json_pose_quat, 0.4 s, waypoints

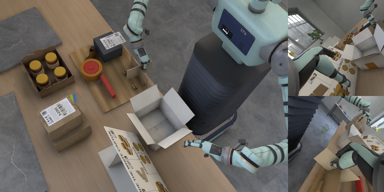R 405 -204 78, 0 11 -99, 13 99 11, 0, tips 12 32 104, 18 42 105, 2 42 104. L 524 291 237, 24 -35 -91, -51 75 -42, 81, tips 13 10 103, 18 -89 104, 3 -89 105. Base. Camera 955 411 1282, -33 -35 -88, -82 57 8
{"right": {"position": [0.405, -0.204, 0.078], "rotation": [0.002, -0.064, -0.996, -0.054], "gripper": 0.000, "thumb": [0.012, 0.032, 0.104], "index": [0.018, 0.042, 0.105], "middle": [0.002, 0.042, 0.104]}, "left": {"position": [0.524, 0.291, 0.237], "rotation": [0.063, -0.290, 0.932, -0.208], "gripper": 0.081, "thumb": [0.013, 0.010, 0.103], "index": [0.018, -0.089, 0.104], "middle": [0.003, -0.089, 0.105]}, "base": [0.000, 0.000, 0.000]}

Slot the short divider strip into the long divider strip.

{"right": {"position": [0.405, -0.204, 0.065], "rotation": [0.001, -0.064, -0.997, -0.053], "thumb": [0.016, 0.051, 0.096], "index": [0.016, 0.030, 0.100], "middle": [0.004, 0.034, 0.100]}, "left": {"position": [0.524, 0.291, 0.236]}}
